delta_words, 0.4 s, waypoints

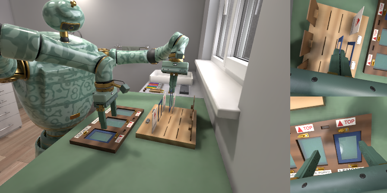R -131 299 563, 7 100 1, -19 2 -98, 89. L 123 210 681, -11 93 -34, -96 -1 29, 0. Base. Camera 377, 1 34 94, 100 -2 0

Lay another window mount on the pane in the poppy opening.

R right 44 up 44 away 52 ccw 12 tipright 22 open 3 L left 45 up 44 away 2 ccw 12 tipleft 13 close 1 B500500500
